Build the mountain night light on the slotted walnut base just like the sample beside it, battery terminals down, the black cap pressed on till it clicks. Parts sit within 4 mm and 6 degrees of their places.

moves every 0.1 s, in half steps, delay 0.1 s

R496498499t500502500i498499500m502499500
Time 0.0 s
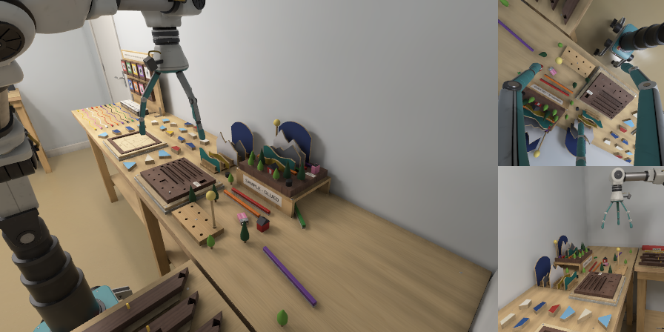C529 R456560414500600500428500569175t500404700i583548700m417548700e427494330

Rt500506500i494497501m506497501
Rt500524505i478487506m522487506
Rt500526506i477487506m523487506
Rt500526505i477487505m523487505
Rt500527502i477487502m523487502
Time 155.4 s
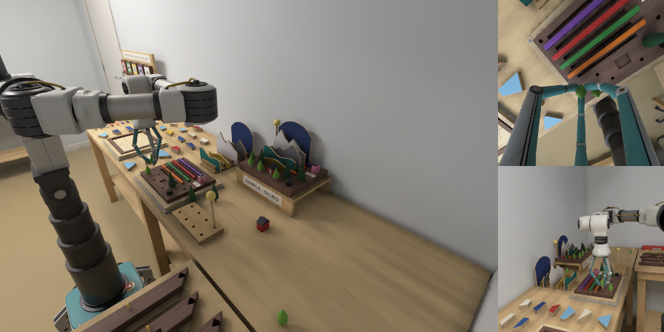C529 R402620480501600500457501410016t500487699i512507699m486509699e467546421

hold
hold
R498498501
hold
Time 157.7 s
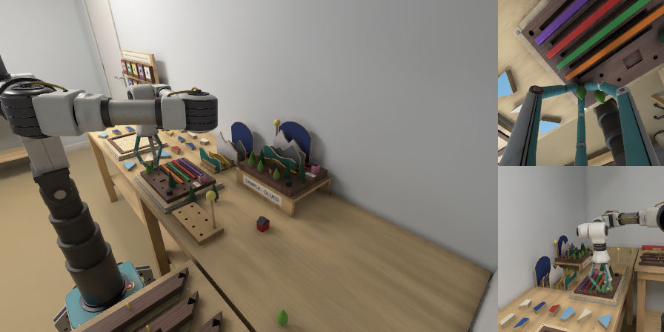C529 R402627480497600499457497410016t500487699i512507699m486509699e467551420

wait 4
Rt500508498i488494496m512493496
Rt500501500i499499500m501499500
Rt500499500i501500500m499500500
Rt500498500i501501500m499501500
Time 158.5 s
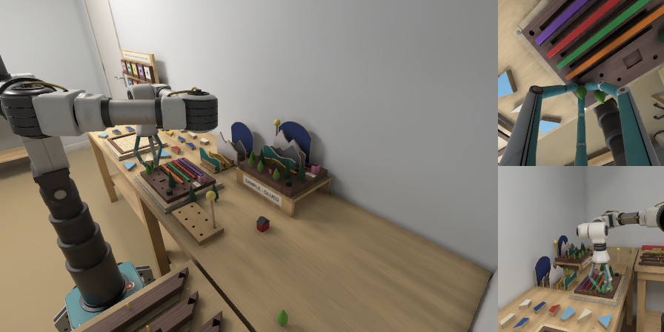C529 R402627480497600499457497410018t500486699i513508700m486509699e467551420

R497500499t500498500i501501500m498501500
Rt500498500i501501500
Rt500497500i502501500m497501500
Rt500497500i503502500m499500500
Rt500497500i503501500
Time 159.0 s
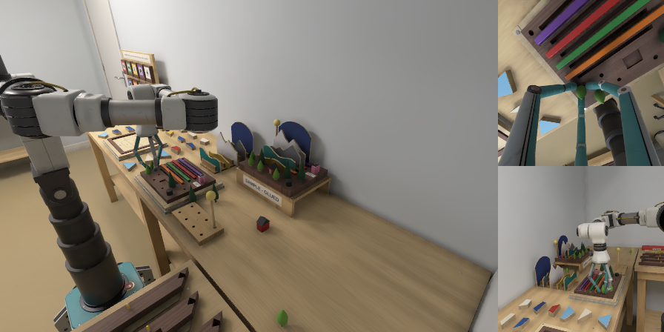C529 R402627480497600499457497410023t500483699i515509700m483511699e467552420

Rt500497500
hold
Rm499500500
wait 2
R498472501t500495500i504502499m496502500
R503448497i504502500
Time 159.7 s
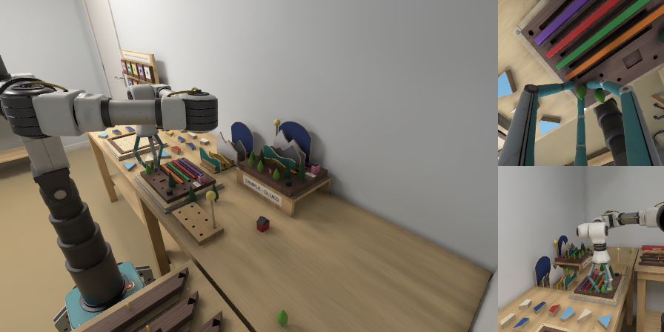C529 R402627480497600499457497410029t500479699i518510700m482511699e467552420

R528424481499498498500
R555420462501496497500
R592438438501492497500
R615464420502490499500
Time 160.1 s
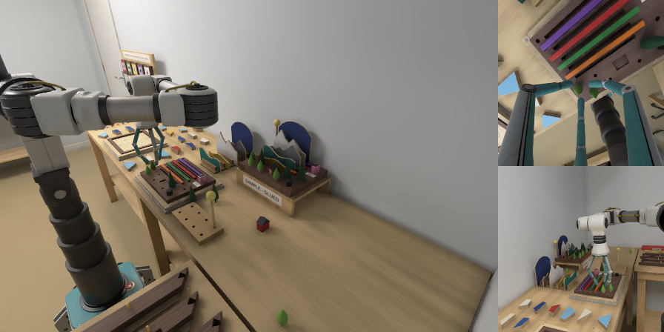C529 R406617478497600499458498409038t500474699i522512700m478513699e468546415

R633486408499488498500
R636494407499488498500e478496318
R636496407499488498500e466496326
R637494409501488497500e455494344
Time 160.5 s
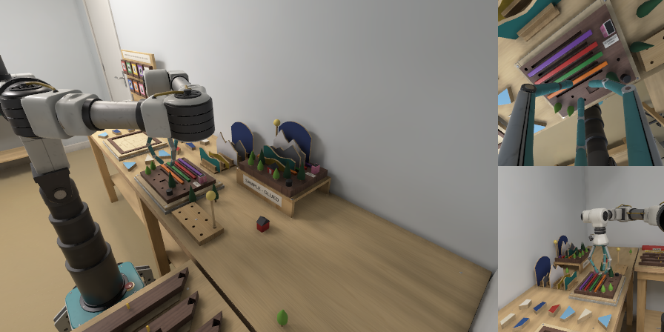C529 R427613464498600500464499407038t500474699i522512700m478513699e468544385

R637494409501488496500e450498354
R635494409501488496500e447498378
R628494414499488496500
R614496422499490496500
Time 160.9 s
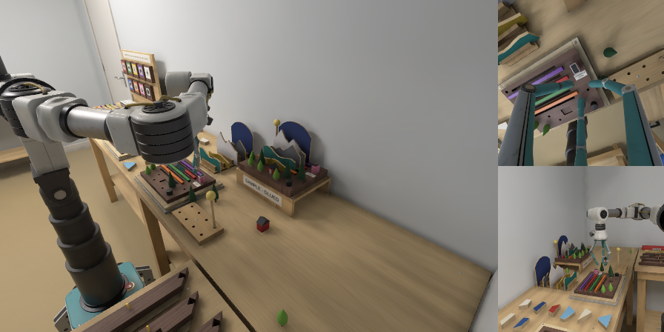C529 R451612449499600500470500404038t500474699i522512700m478513699e461544361

R588506441499492496500
R561514460
R531514478499496498500
hold
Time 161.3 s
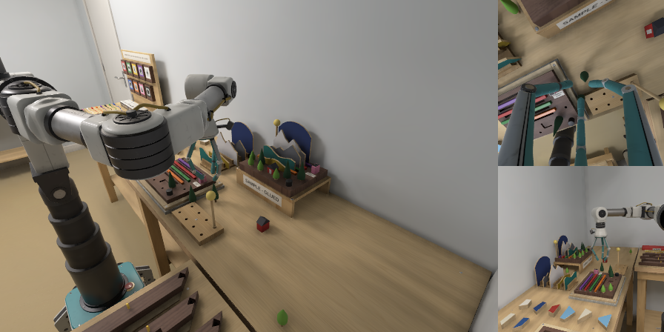C529 R468613437500600500475500403038t500474699i522512700m478513699e455544350

hold
hold
hold
hold
hold
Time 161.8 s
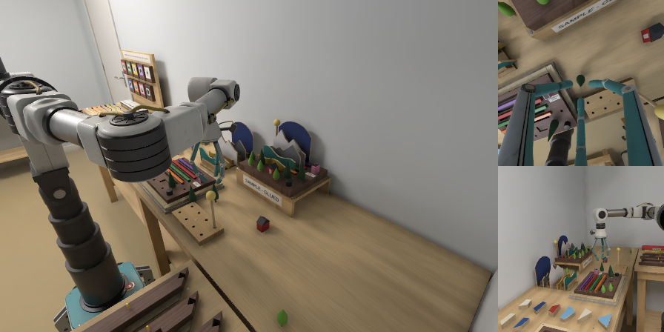C529 R470614436500600500476500403038t500474699i522512700m478513699e455544349

R497506503500480500500
R499518503500464500500
R499540503500460500500
R498556501500474500500
R496568501500486500500
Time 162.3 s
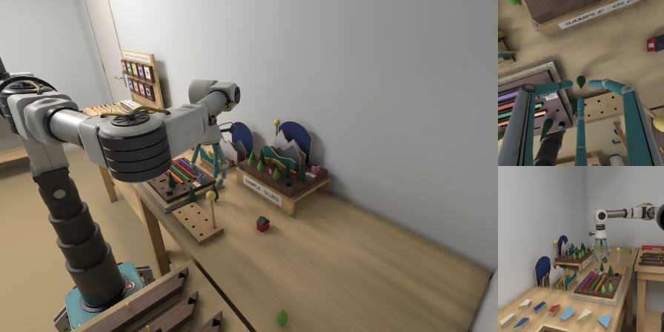C529 R470617436500600500491500400038t500474699i522512700m478513699e455545349

R496568499
R498562501
R496548501
R496530501
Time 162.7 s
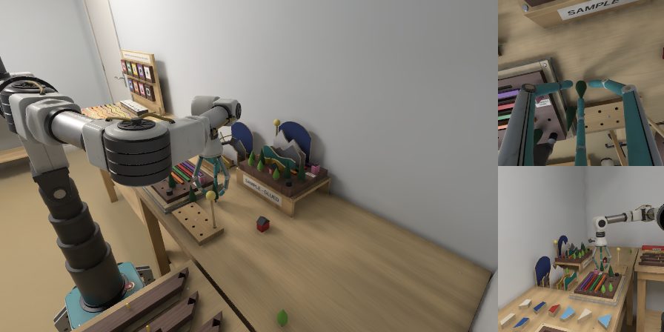C529 R470629436500600500497500400038t500474699i522512700m478513699e455547350

hold
hold
hold
Rt500502500i497498500m502499500
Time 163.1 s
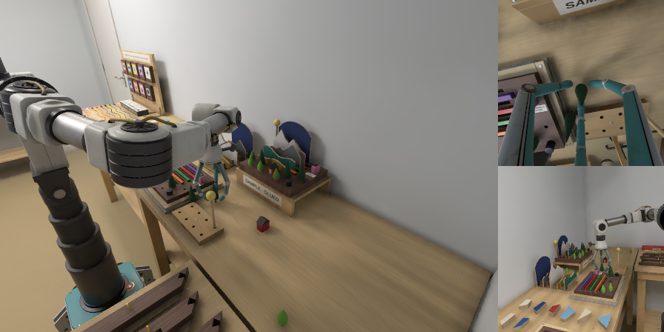C529 R470633436500600500497500400038t500474699i522512700m478513699e455548350

Rt500504500i495497500m504498500
hold
Rt500504500i495497500m504498500
Rt500504500i495497500m504498500
Rt500504500i495497500m504498500
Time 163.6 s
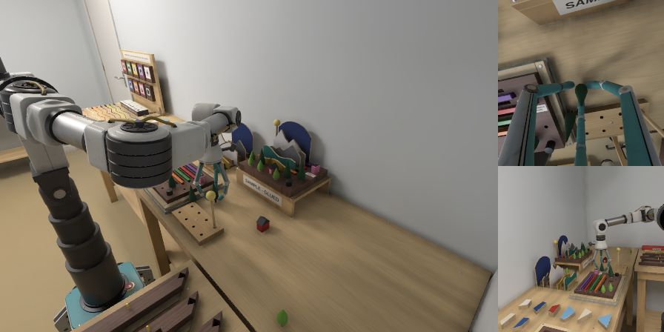C529 R470633436500600500497500400028t500478699i516509700m482511699e455548350

Rt500504500i495497500m504497500
Rt500503499i495497498m505497498
R498498501t500509497i487493494m512493495
Rt500515495i480488491m520489492
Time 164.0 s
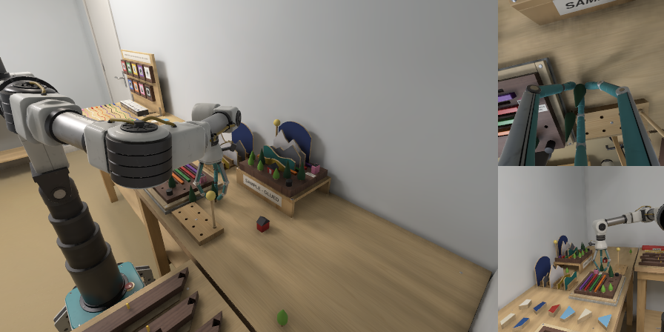C529 R470633436500600500497500400022t500481699i514508700m484509700e455548350

R498494501t500516495i479488491m520488492
R494474502t500515495
R489452506
R467428517502494499500
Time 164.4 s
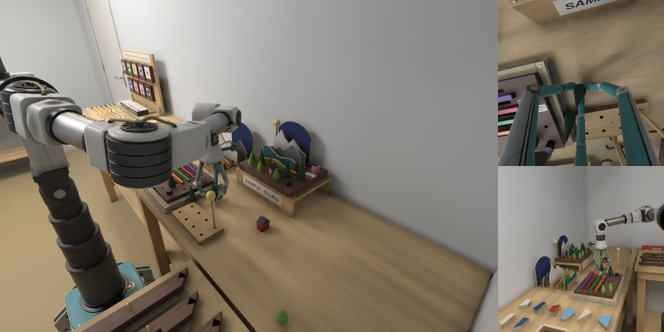C529 R470632436500600500497500400020t500482699i513507699m485509699e455548350

R443414531500490500500e509480510
R416406547500484500500
R397408560498480501500
R382422566498476501500
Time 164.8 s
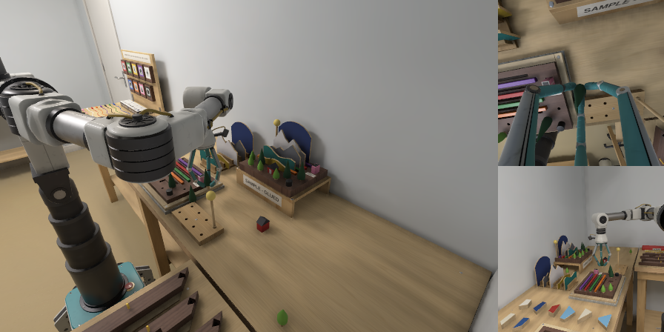C529 R463619441500600501502501400020t500483699i513507699m485509699e457545352

R372442572500474500500
R364468574500474500500e541486603
R363490577500472500500
R363514577500474500500
